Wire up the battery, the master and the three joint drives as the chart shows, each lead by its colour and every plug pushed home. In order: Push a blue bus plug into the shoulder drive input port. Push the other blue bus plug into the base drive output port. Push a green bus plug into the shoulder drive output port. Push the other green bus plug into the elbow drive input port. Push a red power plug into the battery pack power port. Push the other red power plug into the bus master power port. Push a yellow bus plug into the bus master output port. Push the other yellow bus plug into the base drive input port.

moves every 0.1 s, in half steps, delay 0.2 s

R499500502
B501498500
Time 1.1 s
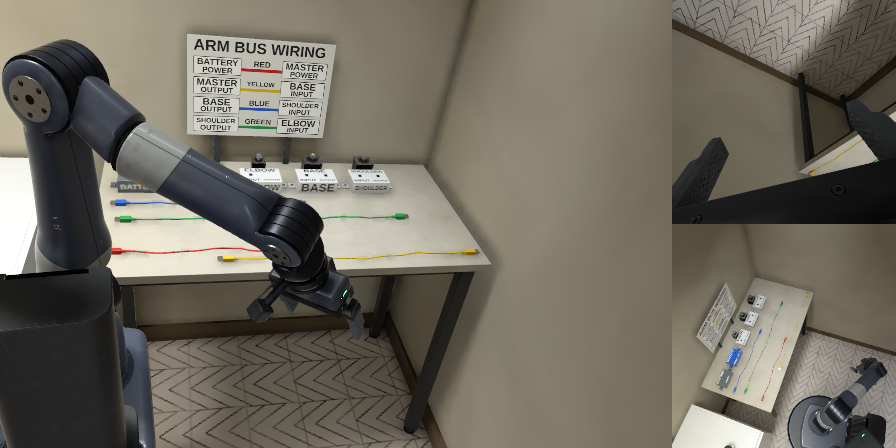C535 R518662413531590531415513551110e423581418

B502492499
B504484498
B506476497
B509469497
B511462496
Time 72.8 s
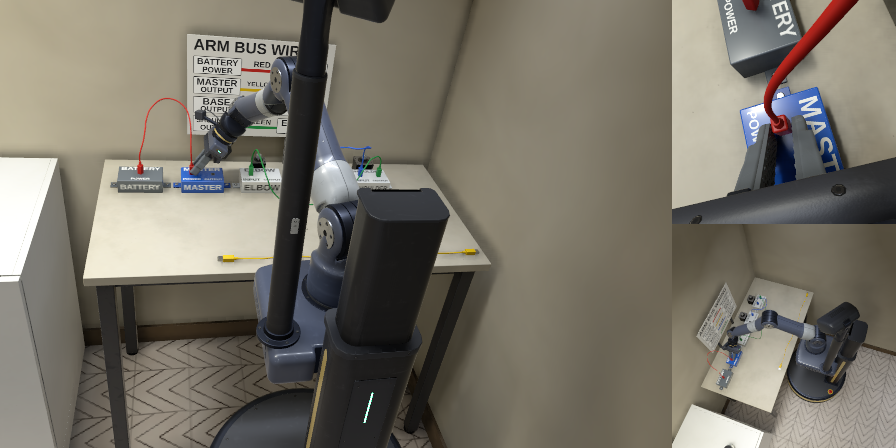C535 R425720609443582487478500598022e494621558

R509486499500500500520
R522466499
R536440487498502499500
R544418469496508500500
R541412446483524499500
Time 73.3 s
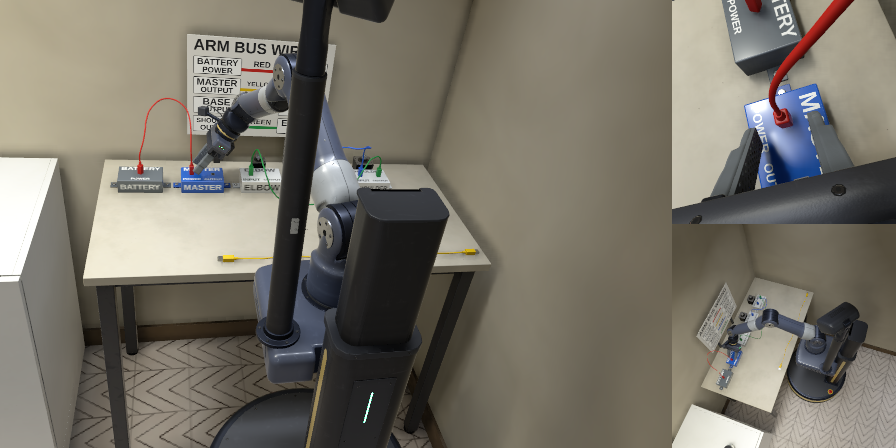C535 R428715609444582487479501598046e495618557

R532418425466546498500
R524436414451564498500
R517448409441574496500
R515460409437574495500
R514468406436574497500
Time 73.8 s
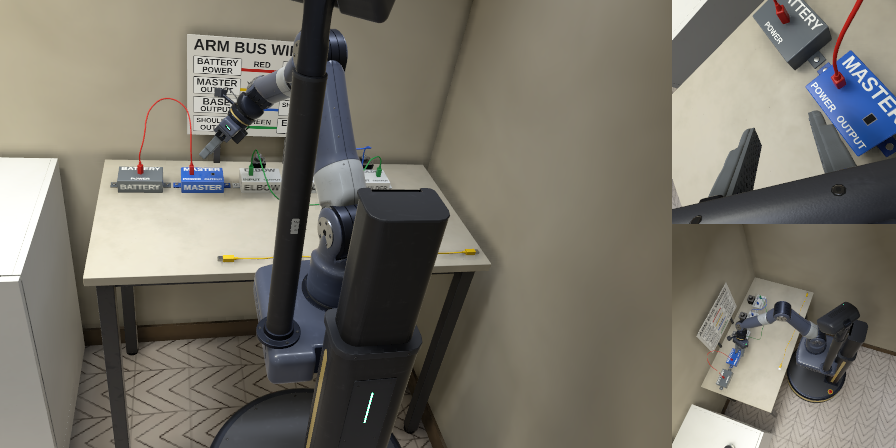C535 R437695591439579487517529594046e505599541

R517476403434574496500
R524482404434572496500
R536490406433570495500
R545500410431568494500
R552512420431568494500
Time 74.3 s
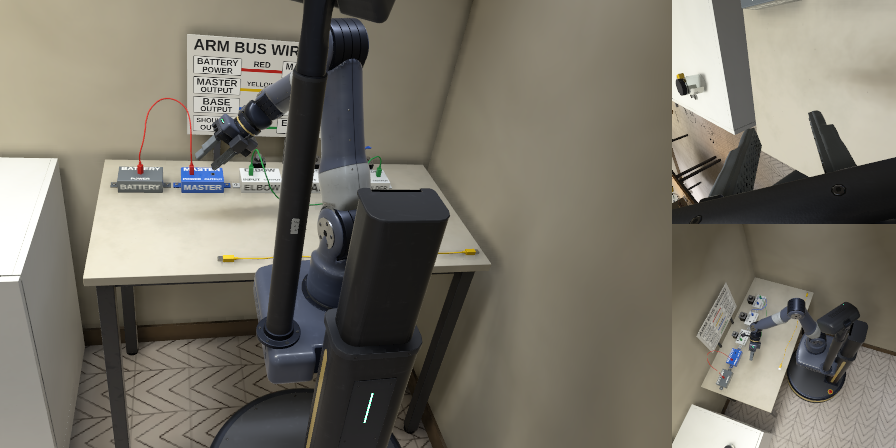C535 R442688566433573486567567532046e513588523

R557524427430566496500
R560536430428566495500
R558544436429564494500
R555552438427562493500
R551560441424560494500
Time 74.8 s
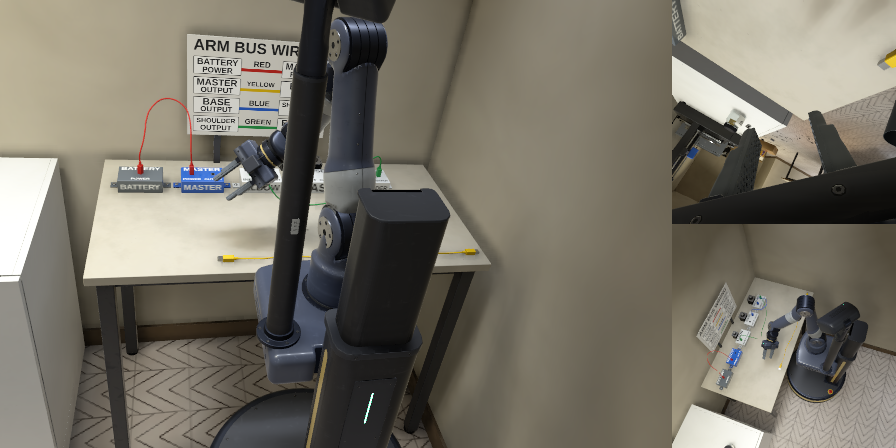C535 R457694546427566484562555444046e520584514

R540572447433554495500
R528590451445544496500
R512590462465528496500
R499574476484512497500
R492548488
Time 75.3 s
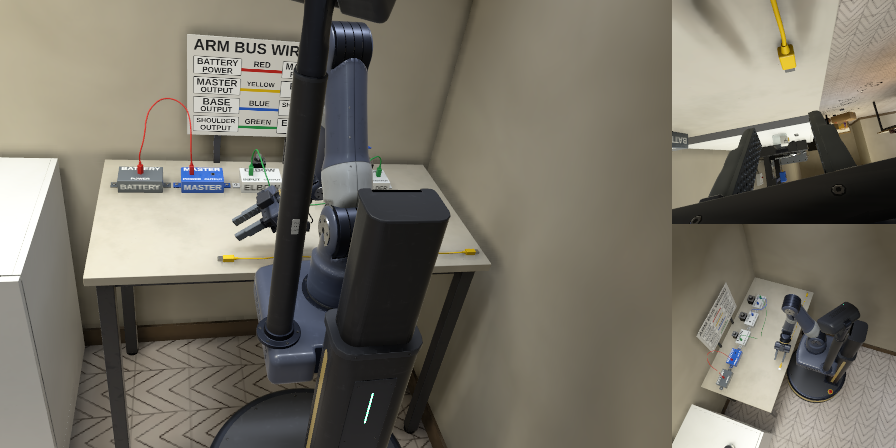C535 R467714531422560484523504403046e517592534

R495520496
hold
hold
R493514497500498500492
R487530494500496500483
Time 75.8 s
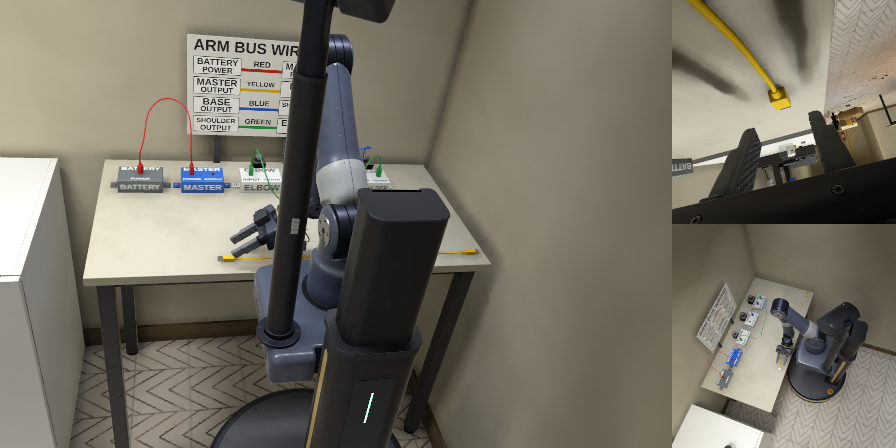C535 R466722529422560484521500402046e509603549

R487532494500496500500
R491526496
R494514498
hold
R503500499
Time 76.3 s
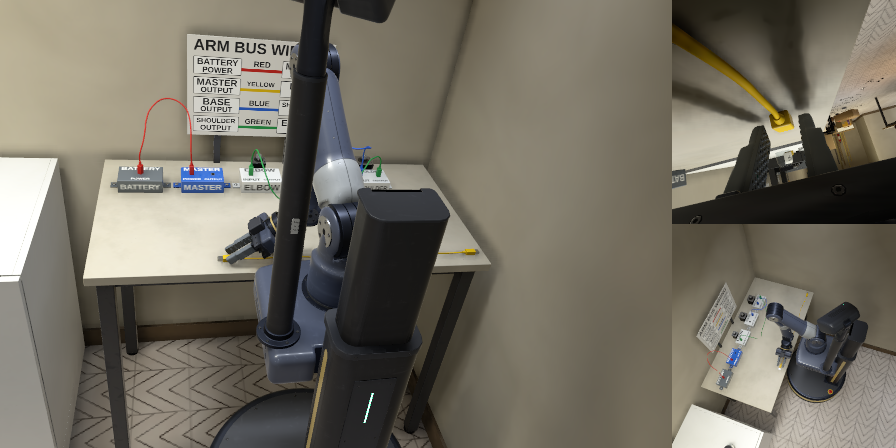C535 R463729528422560482523500403029e503611554

R503500499500500500471
hold
hold
hold
hold
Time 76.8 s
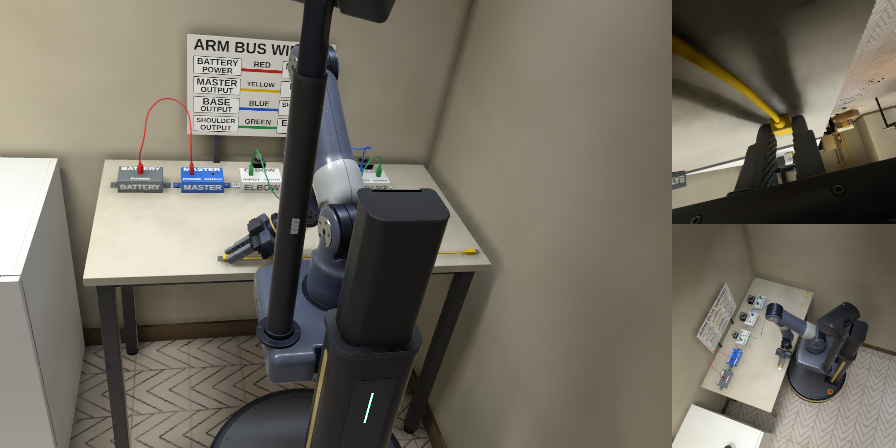C535 R463730528422560482523500403016e503612555

hold
R499476513
R495452528501500498500
R491434546502500490500
R487426560503500482500
R489438556505498478500
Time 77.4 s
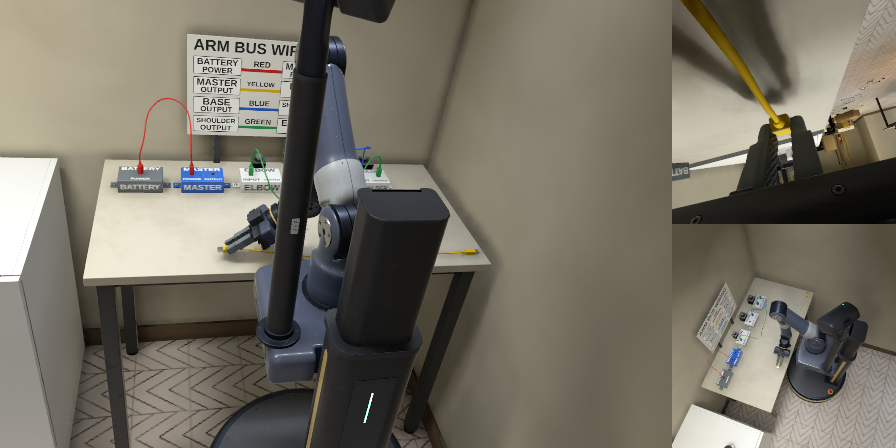C535 R462723532423561482523500403015e506605549

R490454544506500476500
R490462539505502474500
R492464538505500472500
R492466540507500473500
R490466544507502473500
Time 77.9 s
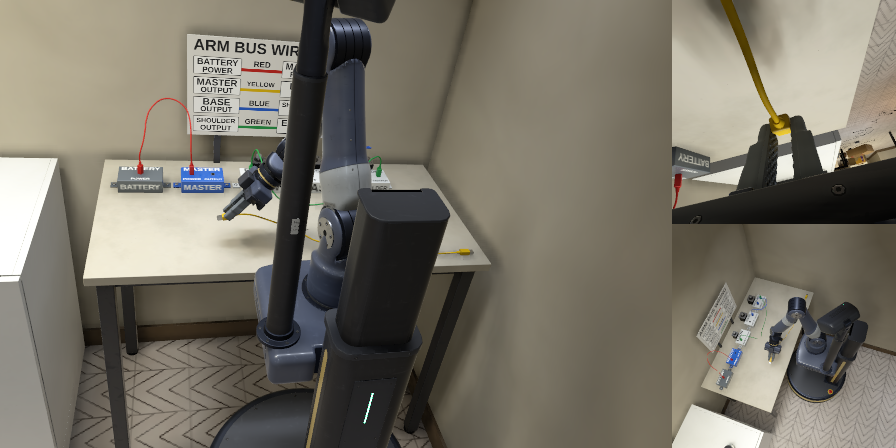C535 R459708545438577485523499403015e514588523

R490466544505502472500
R488466547506500470500
R483458565509500458500
R477450584511500448500
R474452596514502443500
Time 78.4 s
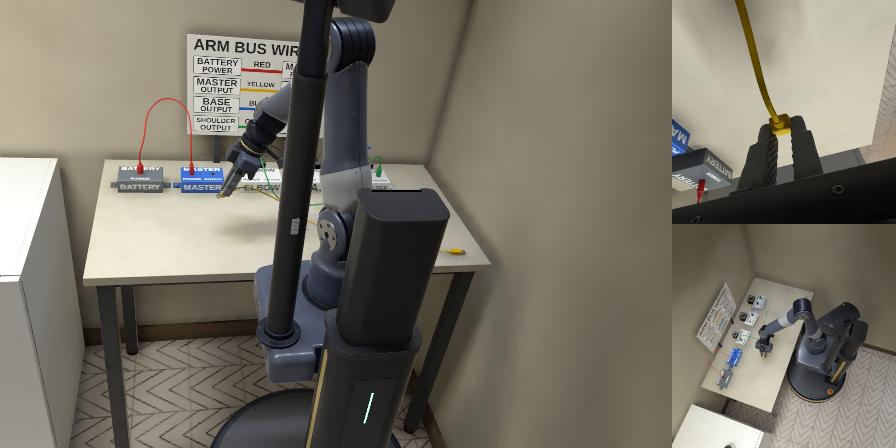C535 R456699558462592490523500403015e515585515

R475460600514502441500
R470472605514502441500
R469486604514502441500
R469508602513500440500
R469528598513500440500
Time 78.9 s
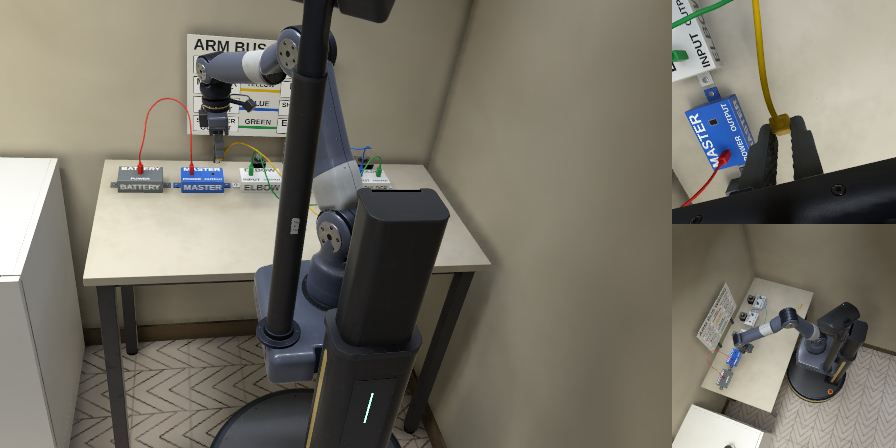C535 R447688584513599503522500402015e498594526

R473554589511500448500
R478572577510500456500
R488580558505498472500
R493578536503498488500
R498564519
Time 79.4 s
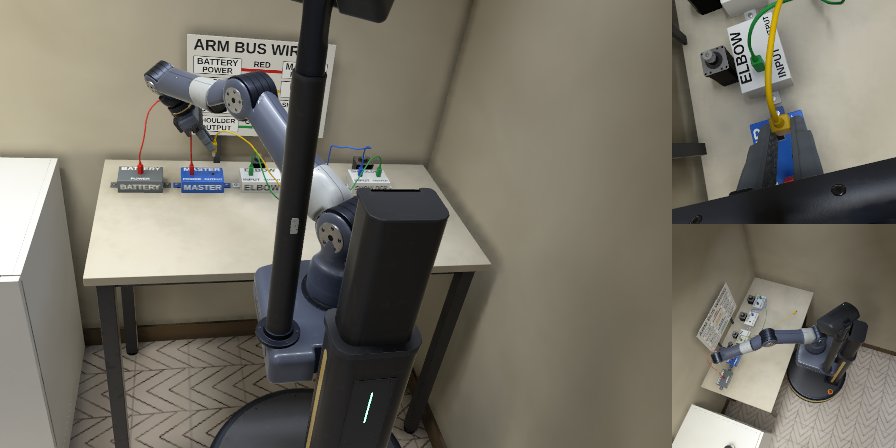C535 R439700608557582512521500402015e471629546

R501548507
R502524501
R503508499
hold
hold
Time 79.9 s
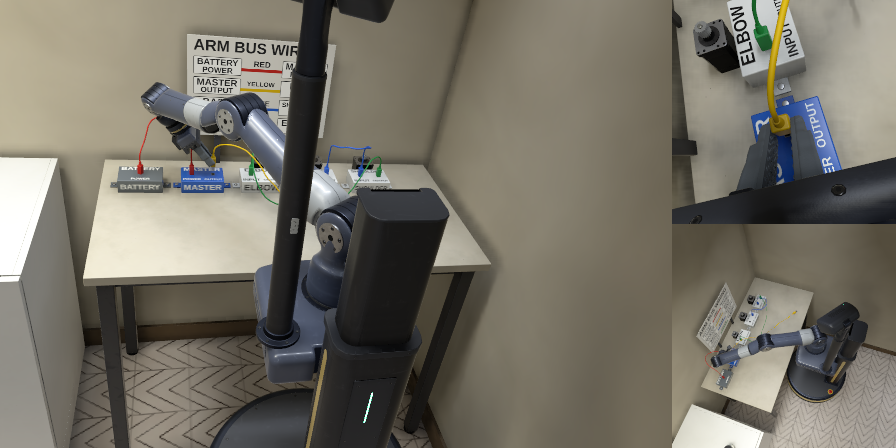C535 R438713612559580513521500402015e466644551

hold
hold
hold
hold
R503502499
R503508497
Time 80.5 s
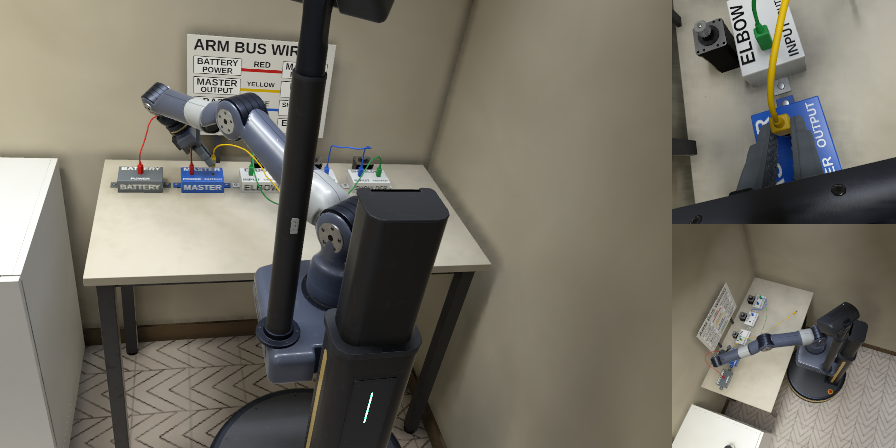C535 R438713612559580513521500402015e466644551

R503514497
R503518497
R503518499
R501518498
R503518499
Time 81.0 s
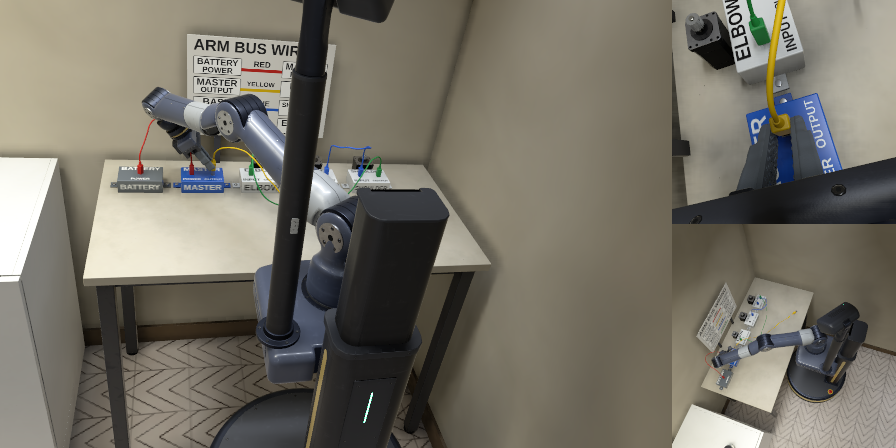C535 R439716612559580513521500402015e466645551

R503516499
R503514499
R503514499
R503512499
R503512499
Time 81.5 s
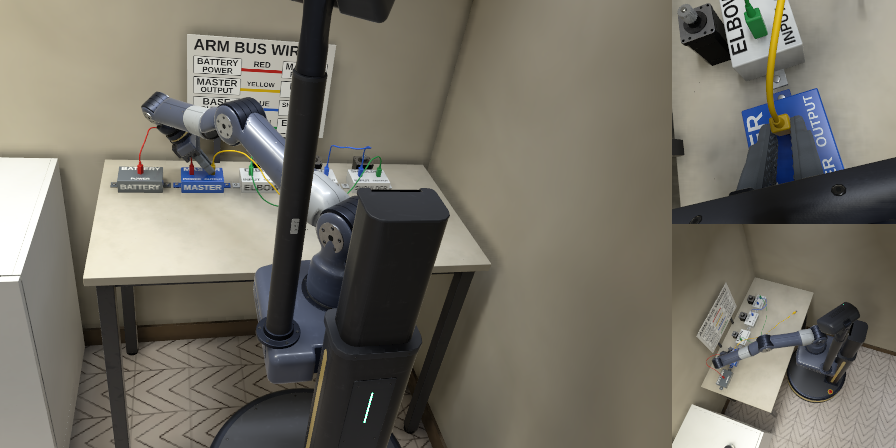C535 R438719612559580513521500402015e465648551

hold
hold
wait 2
R503498499
hold
hold
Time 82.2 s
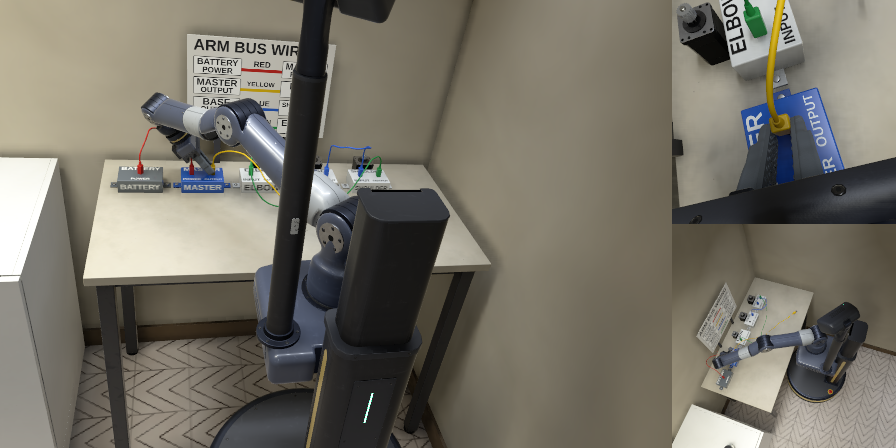C535 R438719612559579513521500402015e465648551

hold
hold
R503496499
R503494499
hold
hold
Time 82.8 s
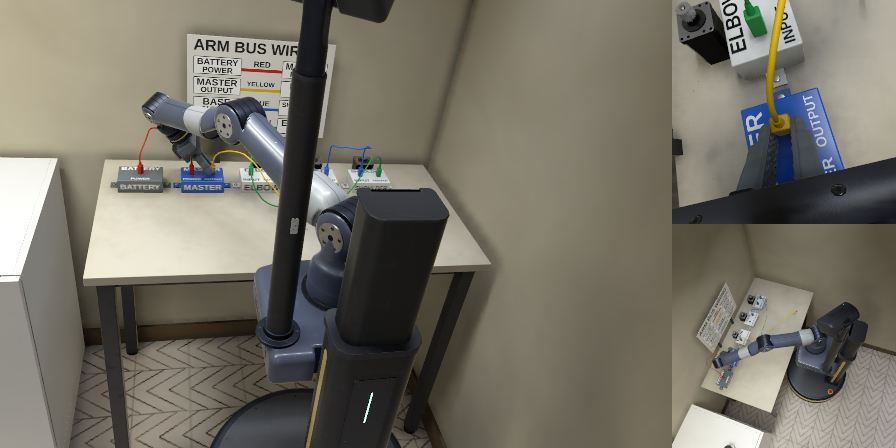C535 R438719612559580513521500402015e466647551

R503498499
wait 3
R503498499500500500515
R503498499500500500514
hold
hold
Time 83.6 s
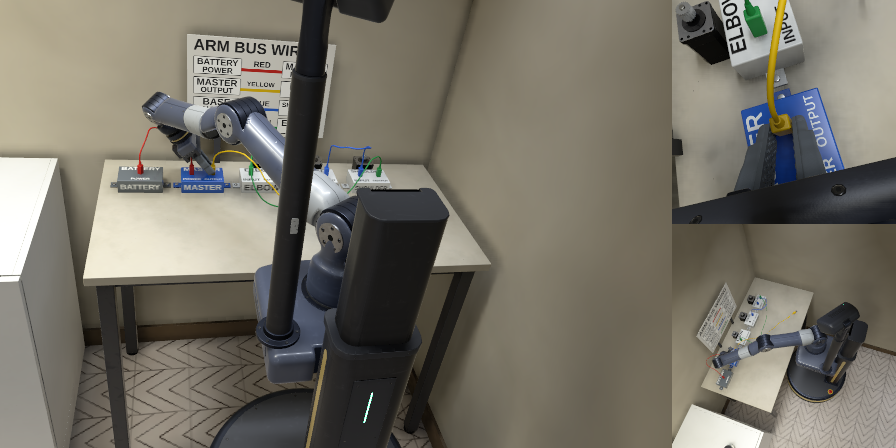C535 R438719612558580513521500402022e466647551

R497490497500500500517
R487470490
R478448480
R474426463
R483414443498498499500
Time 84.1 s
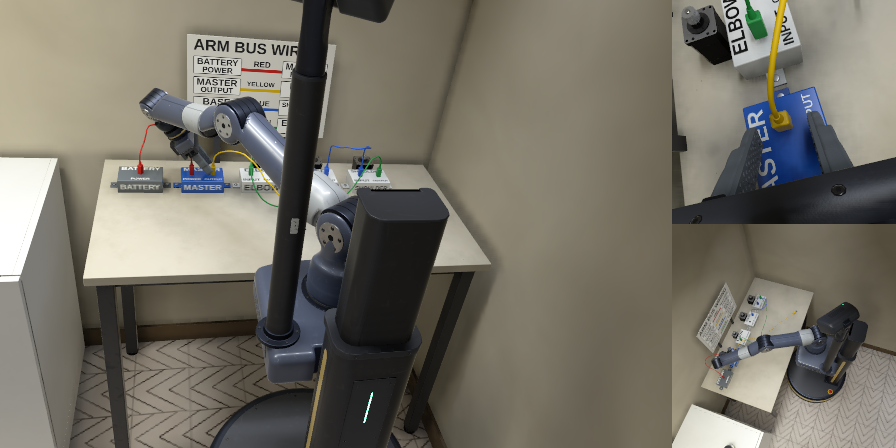C535 R436715611559580512521500402046e465647551

R500416424494494498500
R514426410486488496500
R529436401475476493500
R547450400465466490500
R565464404457460488500
